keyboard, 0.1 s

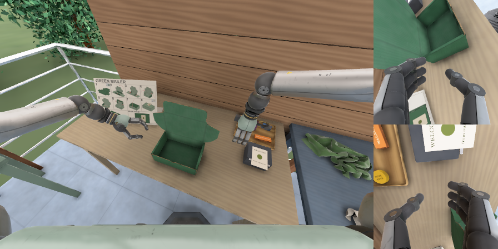R 280 542 386, -2 100 -5, -39 -5 -92, 49, tips 0 -34 145, 23 33 147, 0 33 146, -23 33 146. L -246 545 422, 77 64 0, -49 59 -64, 39, tips 0 29 145, 23 -28 146, 0 -28 146, -23 -28 147. Base. Head 0 49. Camera 1461, 0 75 66, 100 0 0

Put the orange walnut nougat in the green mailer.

R> x1 B 10 -13 1.7
